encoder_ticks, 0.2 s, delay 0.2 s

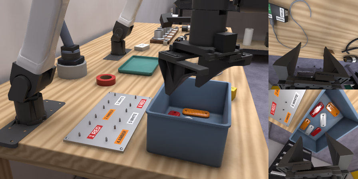R joints 2 23 78 79 92 43, 404 -265 916, 1 -3 -100, 66 75 -1, 75. L joints 2 24 78 78 92 -1, 397 297 913, 1 3 -100, 5 100 3, 75. Camera 440 -729 1104, -26 88 -40, 96 29 1
2067,2308,2935,2943,3089,2535,75,2066,2317,2931,2936,3092,2033,75

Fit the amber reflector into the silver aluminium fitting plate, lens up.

2092,2273,2981,2930,3094,2911,75,2066,2317,2931,2936,3092,2033,75
